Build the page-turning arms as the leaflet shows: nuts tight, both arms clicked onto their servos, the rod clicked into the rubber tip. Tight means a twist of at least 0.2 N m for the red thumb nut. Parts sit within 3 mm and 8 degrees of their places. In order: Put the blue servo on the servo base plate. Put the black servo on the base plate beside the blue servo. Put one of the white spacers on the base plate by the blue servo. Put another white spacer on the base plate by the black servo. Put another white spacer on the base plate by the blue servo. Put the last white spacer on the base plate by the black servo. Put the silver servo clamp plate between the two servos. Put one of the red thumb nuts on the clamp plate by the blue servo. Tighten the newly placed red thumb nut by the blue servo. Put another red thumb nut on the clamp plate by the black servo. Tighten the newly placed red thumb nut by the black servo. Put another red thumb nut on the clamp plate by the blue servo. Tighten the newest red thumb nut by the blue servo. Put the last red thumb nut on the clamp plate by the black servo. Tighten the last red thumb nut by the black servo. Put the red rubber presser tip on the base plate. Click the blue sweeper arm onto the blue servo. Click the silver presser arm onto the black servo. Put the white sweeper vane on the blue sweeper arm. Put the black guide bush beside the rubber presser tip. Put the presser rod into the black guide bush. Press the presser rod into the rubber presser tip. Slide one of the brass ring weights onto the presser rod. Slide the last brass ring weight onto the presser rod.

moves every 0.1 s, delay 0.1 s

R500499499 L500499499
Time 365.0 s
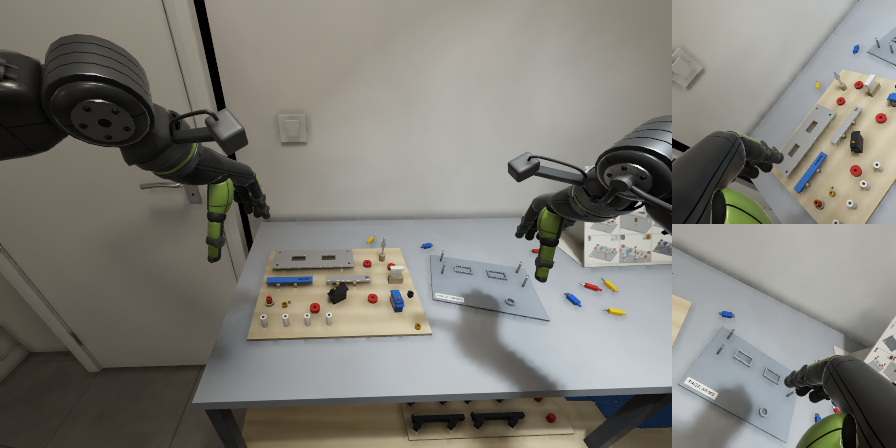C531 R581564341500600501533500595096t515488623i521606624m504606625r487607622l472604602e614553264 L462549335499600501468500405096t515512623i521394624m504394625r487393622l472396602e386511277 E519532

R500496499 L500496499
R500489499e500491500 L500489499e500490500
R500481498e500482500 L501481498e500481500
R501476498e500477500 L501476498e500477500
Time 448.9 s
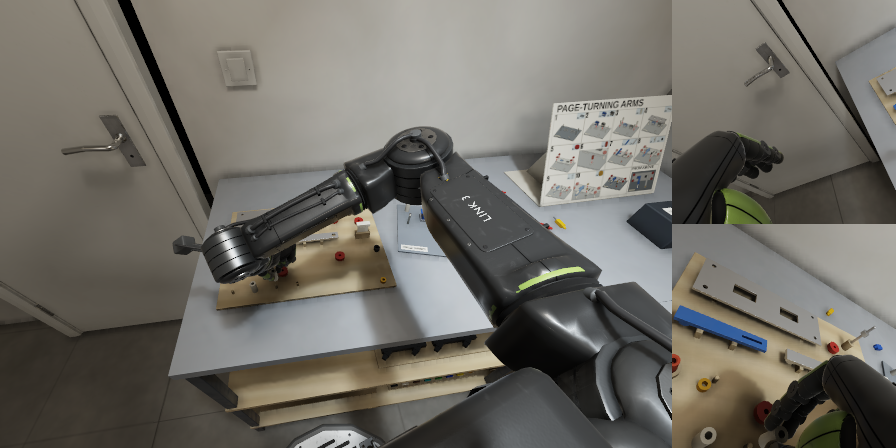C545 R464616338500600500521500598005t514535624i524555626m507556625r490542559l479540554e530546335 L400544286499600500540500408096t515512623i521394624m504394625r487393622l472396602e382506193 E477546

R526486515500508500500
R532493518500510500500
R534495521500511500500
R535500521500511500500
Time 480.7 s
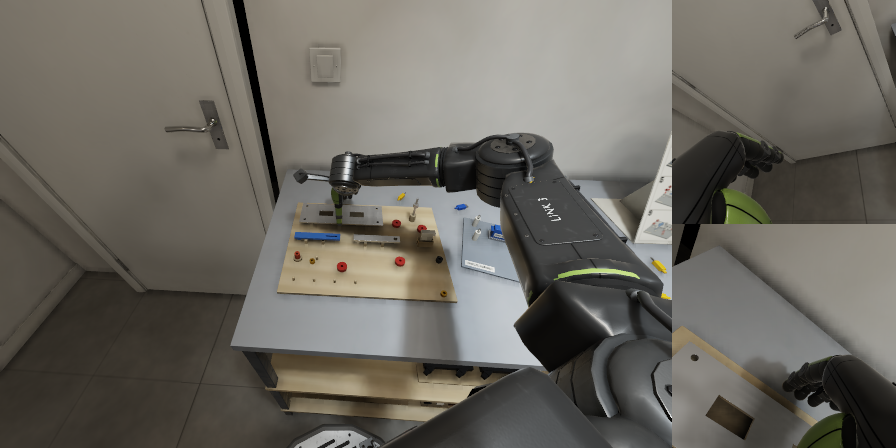C545 R501626397500600500506500600092t515493624i521600625m504601625r488601622l472600604e562552335 L400544286499600500540500408096t515512623i521394624m504394625r487393622l472396602e382506192 E477546

R500512498
R501507499
R500502499
R500500499
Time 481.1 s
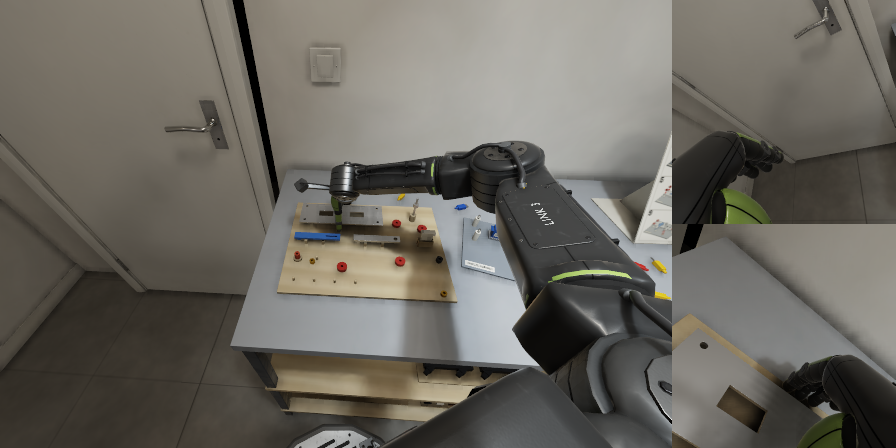C545 R501631396500600501505499600092t515493624i521600625m504601625r488601622l472600604e562555335 L400544286499600500540500408096t515512623i521394624m504394625r487393622l472396602e382506192 E477546

hold
Rt500505500i500494500m500494500r500496500l500498501
hold
Rt500505500i500495500m500494501r500496500
Rt500504500i500495500m500494501r500496500l500499501
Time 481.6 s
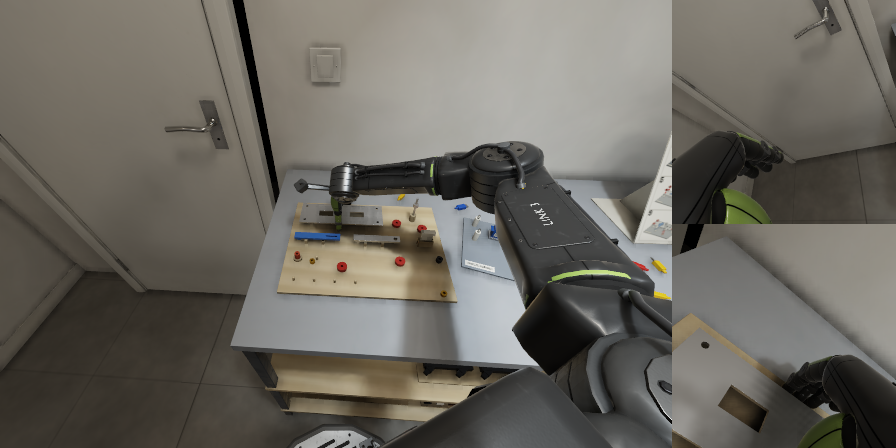C545 R500631396500600501505499600083t515497625i521595625m504596625r488598622l472599605e561555335 L400544286499600500540500408096t515512623i521394624m504394625r487393622l472396602e382506192 E477546

Rt500505500i500499500m500494500r500496500
Rt500505500r500496500l501498501
Rt500502500i500498500m500501500r500492500l501492503
Rt500506501i500495501m500499500l500492503
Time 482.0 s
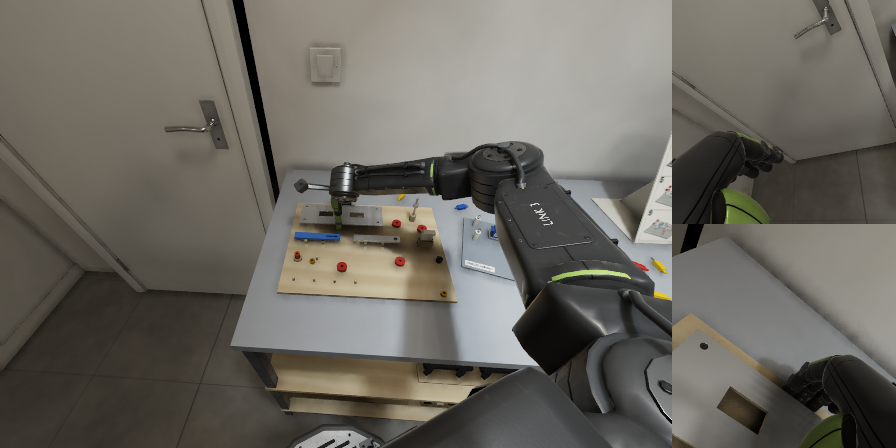C545 R501632396500600501505499600077t515500624i521593625m504592625r488594622l472597606e561555335 L400544286499600500540500408096t515512623i521394624m504394625r487393622l472396602e382506192 E477546

Rt500511501i500493501m500498500r500499500
Rt500513501m500497500
Rt500513501i500495500
hold
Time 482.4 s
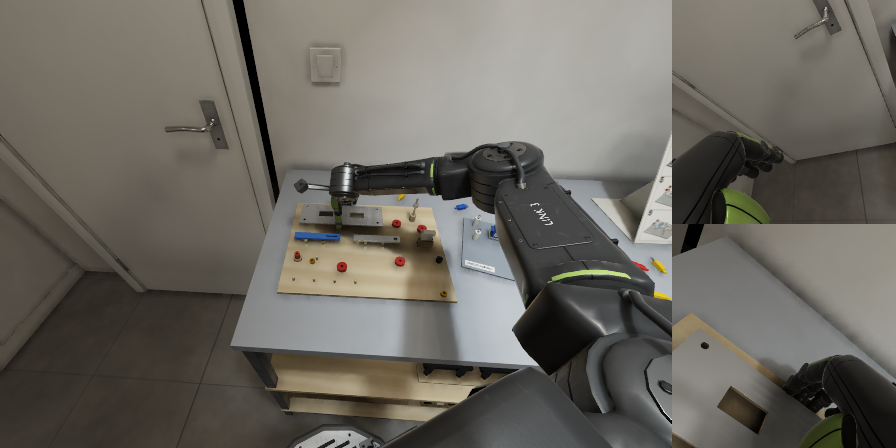C545 R501632396500600501505499600075t515502625i521591626m504592625r488592622l472589609e561555335 L400544286499600500540500408096t515512623i521394624m504394625r487393622l472396602e382506192 E477546

Ri500494500
Rt500511500
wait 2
R501496500
R502492499
R507480498500501500500
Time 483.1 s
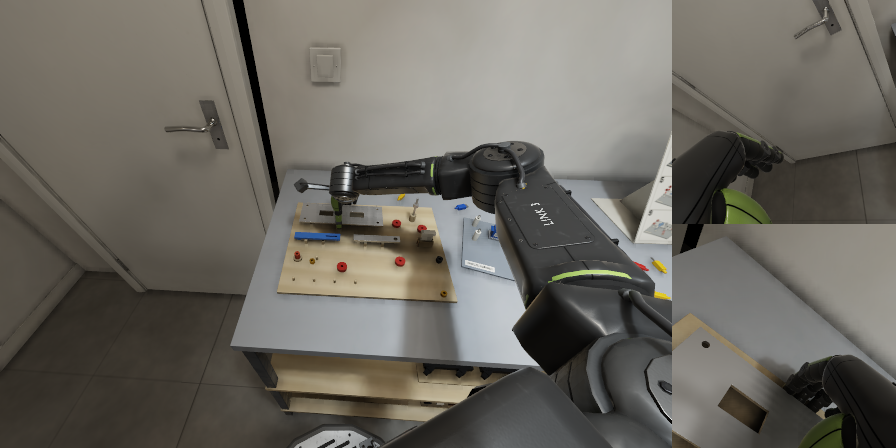C545 R501631396500600501505499600074t515502625i521592625m504592625r488593622l472589609e561555335 L400544286499600500540500408096t515512623i521394624m504394625r487393622l472396602e382506192 E477546

R513470497e515484498
R520466496500501501500e523480495
R527467494500501500500e527483493
R530465494500502500500e529484490
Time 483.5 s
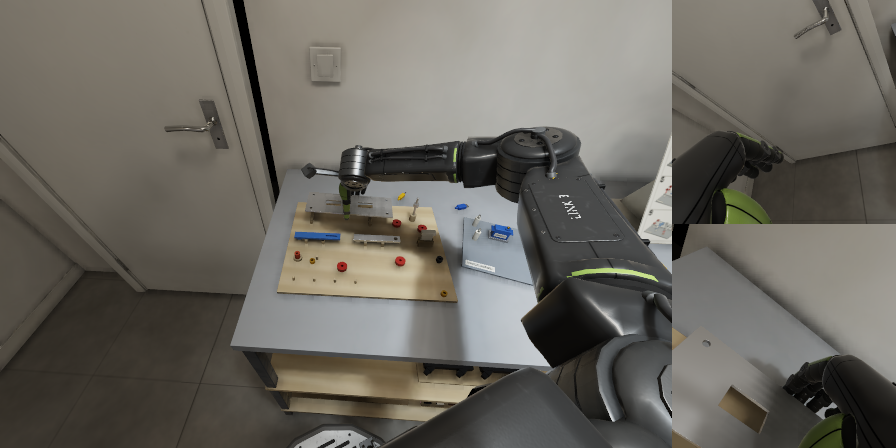C545 R507619395499600501507499600074t516502624i521592625m504592625r488593622l472589609e568549334 L400544286499600500539500408096t515512623i521394624m504394625r487393622l472396602e382506192 E477546

R532465494e531484487
R530467494500501500500e528487487
R526470494499502500500e523490488
R515480497e512492493
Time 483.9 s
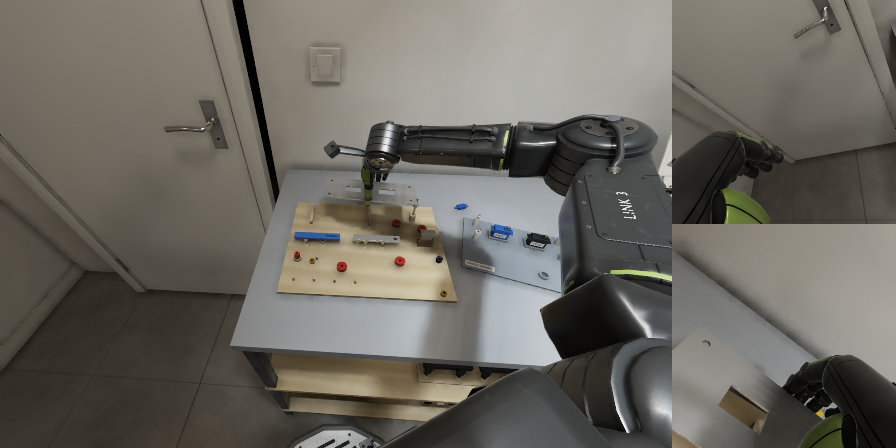C545 R520605393499600502509499600074t515502624i521592625m504592625r488593622l472589609e582543329 L400544286499600500539500408096t515512623i521394624m504394625r487393622l472396602e382506192 E477546

hold
R500499499
Rt499511501m500497500
B500499499
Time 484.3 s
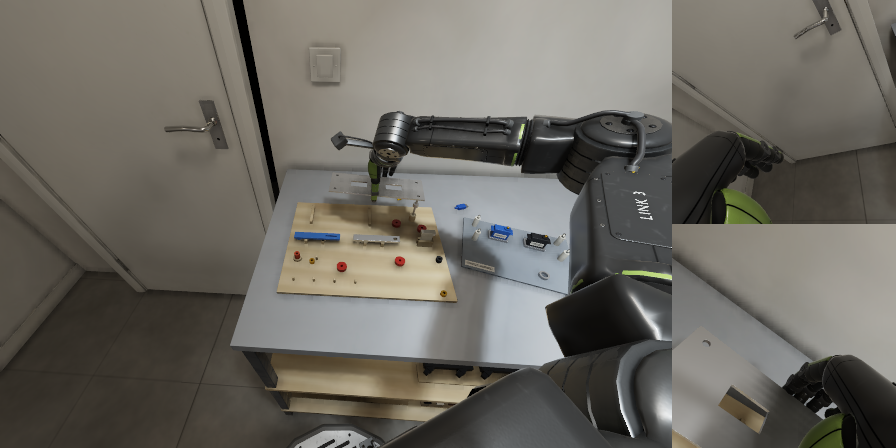C545 R523602392499600500510500600074t515502624i521592625m504592625r488593622l472589609e585541327 L400544286499600500540500408096t515512623i521394624m504394625r487393622l472396602e382506193 E477546

R501498499 B497493495
B492480486
B486467476
B482456469
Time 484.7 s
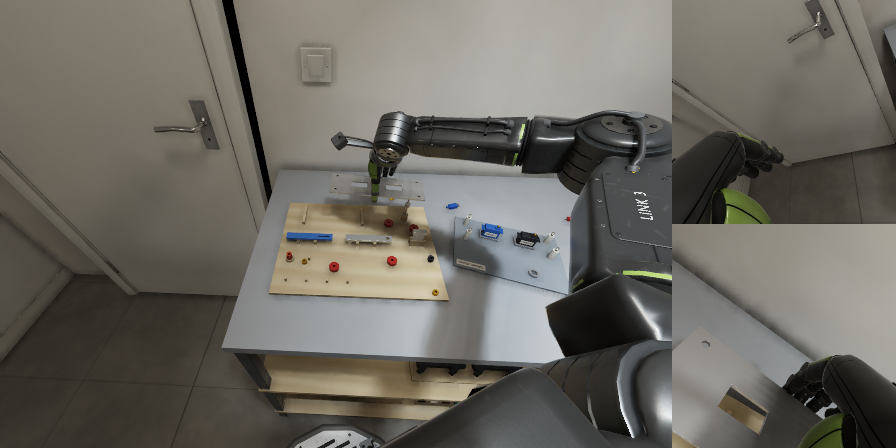C545 R524602392500600501510499600075t515502625i521592625m504592625r488593622l472589609e585541328 L401545286500600500540500408096t515512623i521394624m504394625r487393622l472396602e383506191 E477546

B479450464
B477448462
B478450464
B482457469
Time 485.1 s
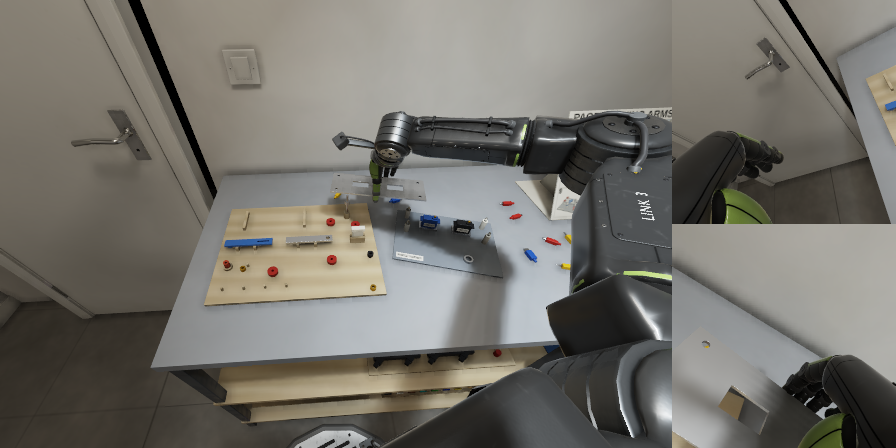C545 R523603392499600500510500599075t515502625i521592625m504592625r488593622l472589609e580541327 L400544286499600500539500408096t515512623i521394624m504394625r487393622l472396602e379505190 E477546

B486467476
B491480485
hold
hold
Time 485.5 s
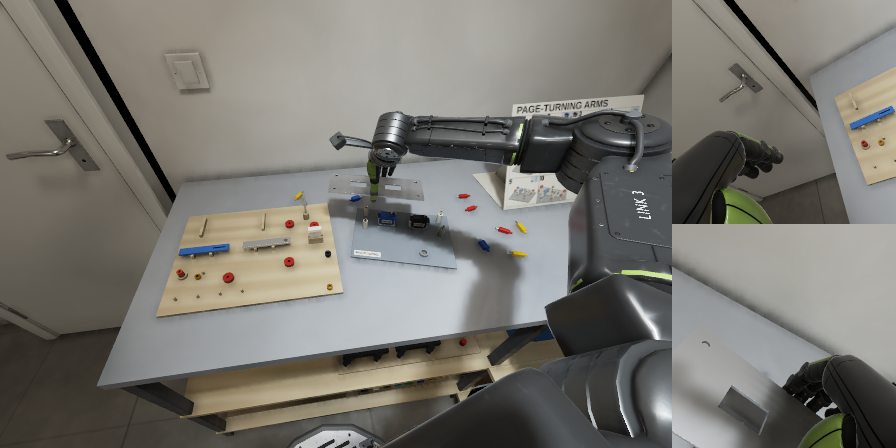C545 R521602392499600500510500600075t515502625i521592625m504592625r488593622l472589609e581541327 L399544286499600500540500408096t515512623i521394624m504394625r487393622l472396602e379506192 E477546

hold
hold
hold
hold
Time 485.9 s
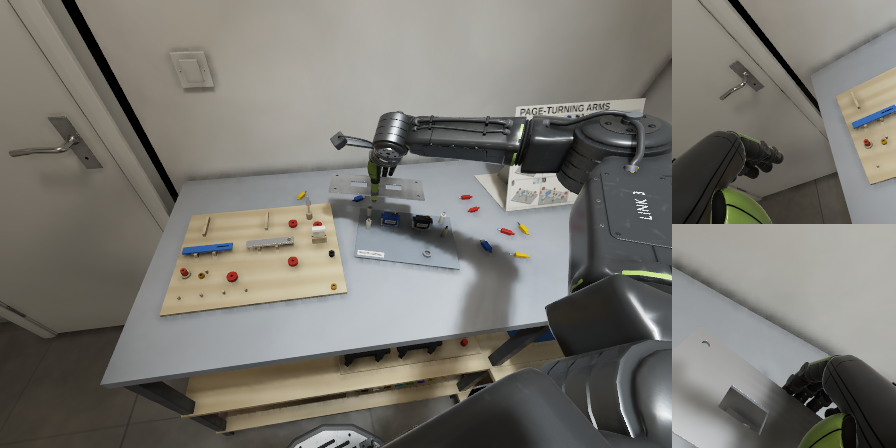C545 R523602392500600500510500599075t515502625i521592625m504592625r488593622l472589609e585541327 L400544286499600500539500408096t515512623i521394624m504394625r487393622l472396602e383506192 E477546

hold
hold
hold
R516508497500501500500
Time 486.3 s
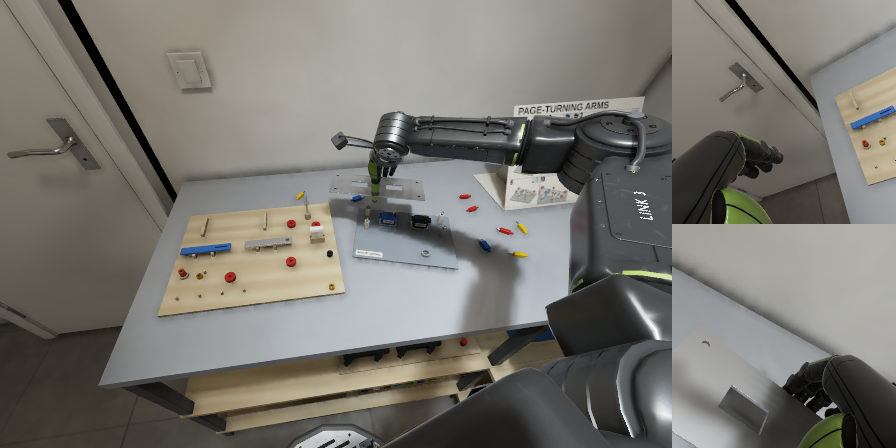C545 R523602392499600500510500600075t515502625i521592625m504592625r488593622l472589609e585541327 L400544286499600500540500408096t515512623i521394624m504394625r487393622l472396602e382506192 E477546

R534518494500502500500
R544523493500502500500
R543523493500502500500
R534524494500502500500
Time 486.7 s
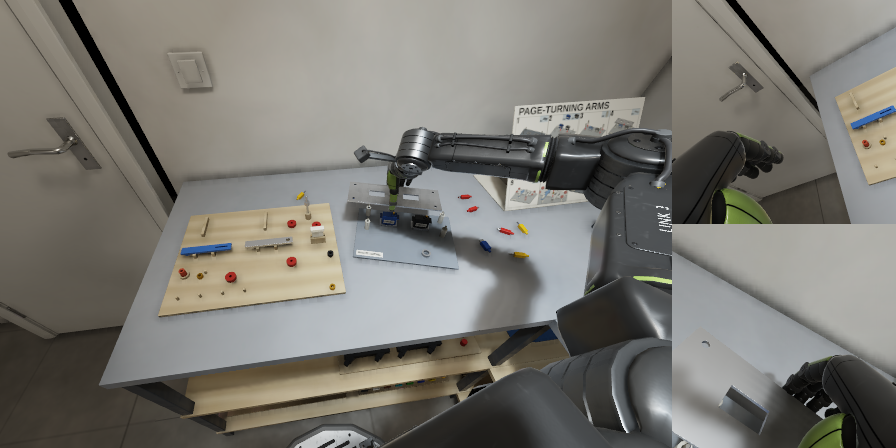C545 R537610391499600501513500599075t515502625i521592625m504592625r488593622l472589609e593544322 L400544286499600500539500408096t515512623i521394624m504394625r487393622l472396602e382506192 E477546

R523522496
R511517497
R503510498t501511501
R500503499
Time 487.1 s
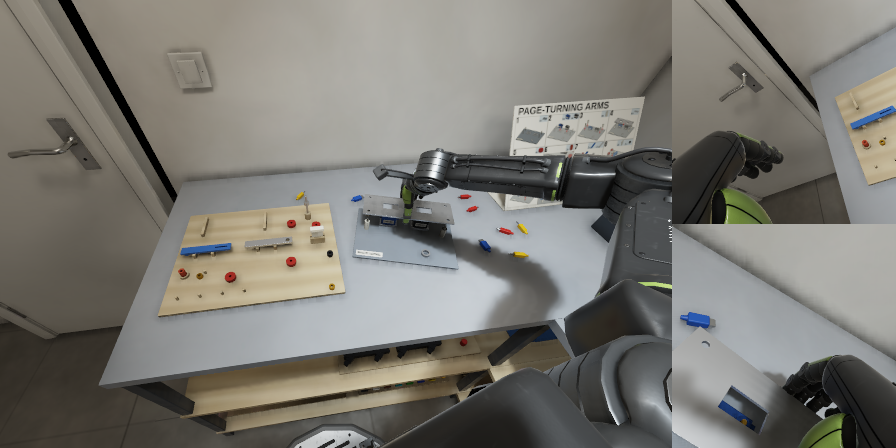C545 R545620389499600500514500599075t515502625i521592625m504592625r488593622l472589609e598548318 L400544286499600500539500408096t515512623i521394624m504394625r487393622l472396602e382506193 E477546

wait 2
R500498499
hold
R500500499500500499500
R499502499499500499500e496498505
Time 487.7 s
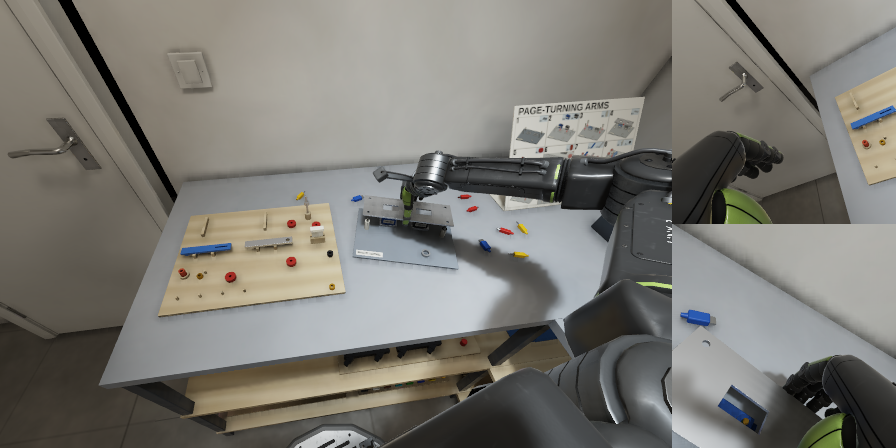C545 R545620389499600500514500599075t515502625i521592625m504592625r488593622l472589609e598548318 L400544286499600500540500408096t515512623i521394624m504394625r487393622l472396602e382506193 E477546

R499503499499500498500e495497504
R500503500499500498500
R501502500
R500500499
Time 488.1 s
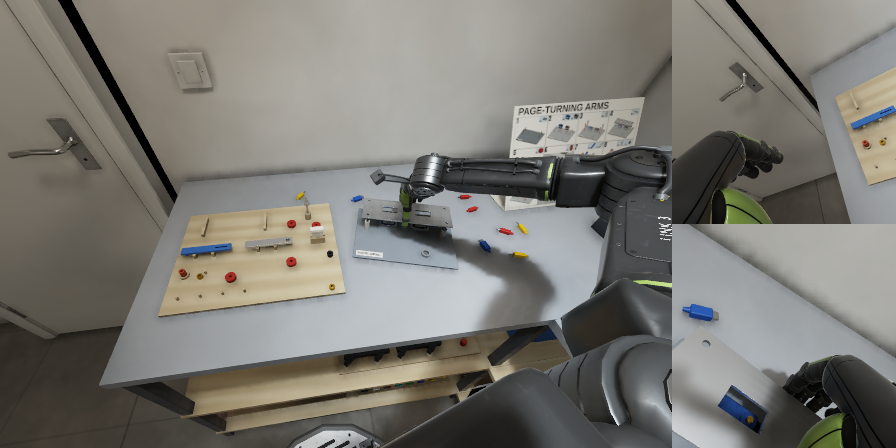C545 R545623390502600499514501599075t515502625i521592625m504592625r488593622l472589609e597548319 L400544286499600500540500408096t515512623i521394624m504394625r487393622l472396602e382506193 E477546

hold
hold
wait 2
R500499499499499500500
R501500499
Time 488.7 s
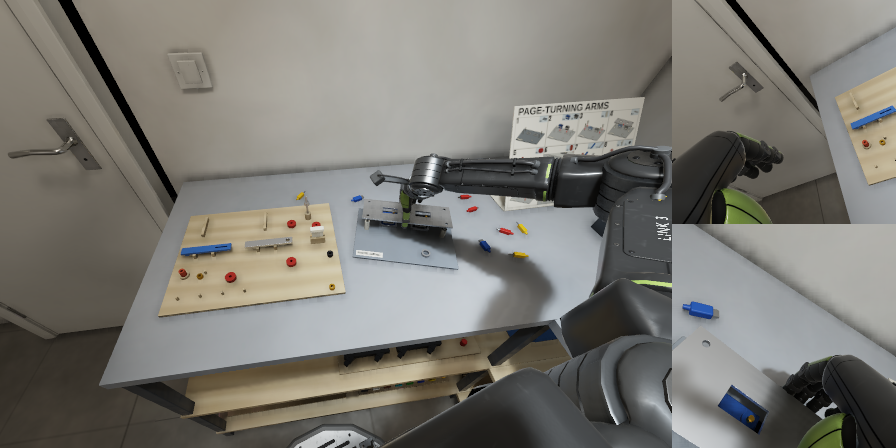C545 R545623390502600499514501599075t515502625i521592625m504592625r488593622l472589609e596548319 L400544286499600500539500408096t515512623i521394624m504394625r487393622l472396602e382506193 E477546

R501500499500499500500
R500501498
R500501498t499510500r501498500
R500500499
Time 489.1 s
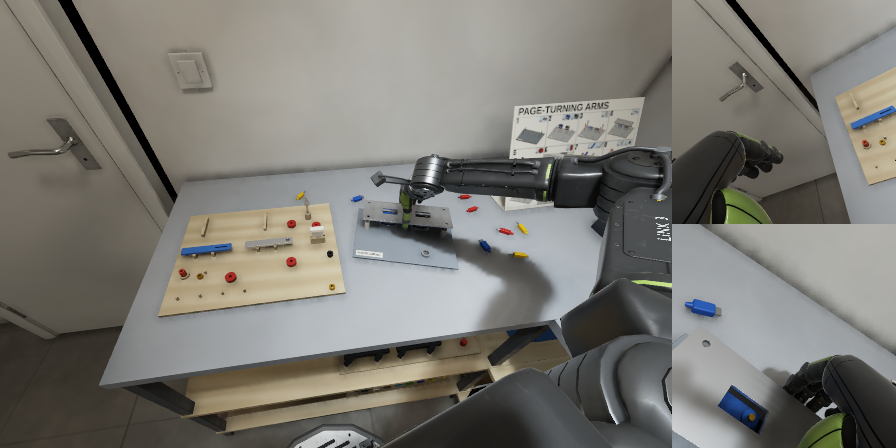C545 R545624389502600498513502599075t515502625i521592625m504592625r488593622l472589609e596548319 L400544286499600500540500408096t515512623i521394624m504394625r487393622l472396602e382506193 E477546

R500500499
R500500499
R500501499
R500501499
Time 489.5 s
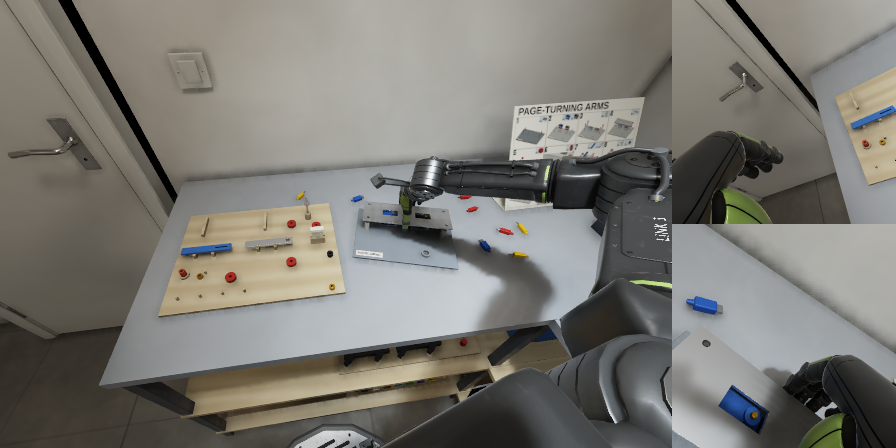C545 R546625389502600498513502599075t515502625i521591625m504592625r488593622l472589609e596549319 L400544286499600500540500408096t515512623i521394624m504394625r487393622l472396602e382506193 E477546

R500500499
hold
hold
hold
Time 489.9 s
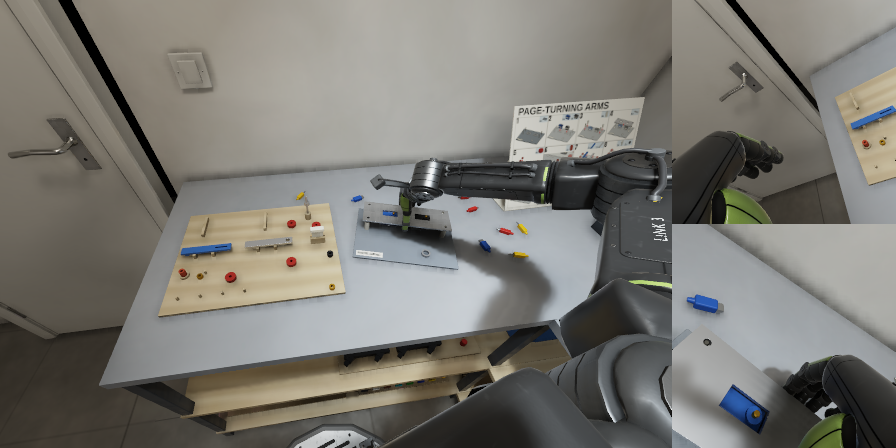C545 R546626389502600498513502599075t515502625i521591625m504592625r488592622l472589609e596549319 L400544286499600500540500408096t515512623i521394624m504394625r487393622l472396602e382506193 E477546

R499499500500500498500
R498500500500500497500
hold
R500499499
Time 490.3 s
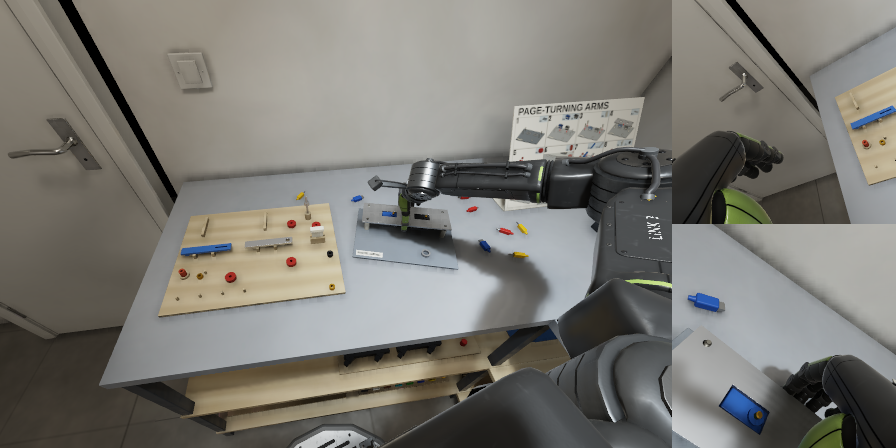C545 R545626390505600498513502599075t515502625i521591625m504592625r488592622l472589609e595549320 L400544286499600500540500408096t515512623i521394624m504394625r487393622l472396602e382506193 E477546

R500499498
Rt501511501r499498500
R501499499
R501500500
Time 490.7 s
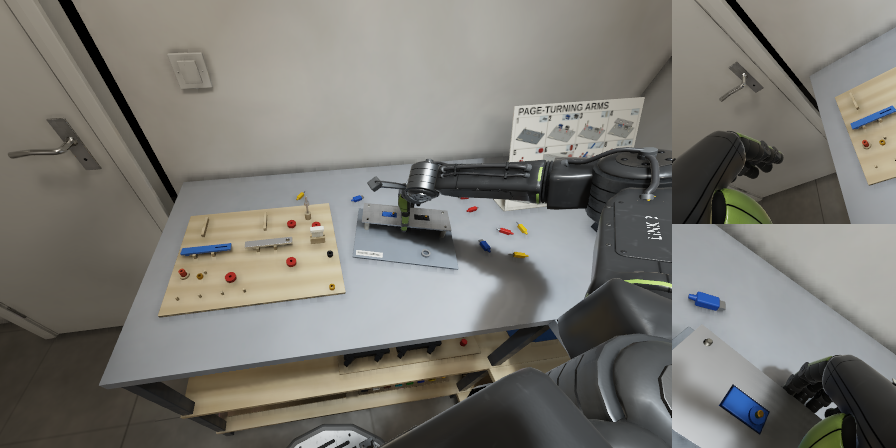C545 R545627389505600498513502599075t515502625i521591625m504592625r488592622l472589609e595549320 L400544286499600500540500408096t515512623i521394624m504394625r487393622l472396602e382506193 E477546

hold
R500499499
R500500498
hold
